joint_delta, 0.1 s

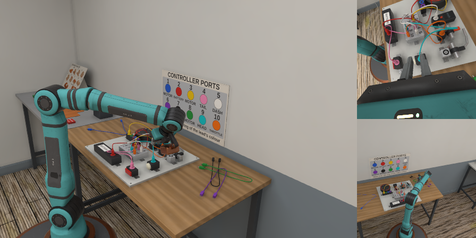R joints 58 -4 104 32 110 48, 392 -315 173, 16 67 -73, 97 -23 1, 19. Base. Camera -463 -1189 725, 72 61 -33, 66 -75 3

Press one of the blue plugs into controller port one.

R413465438363501439500 B500500500
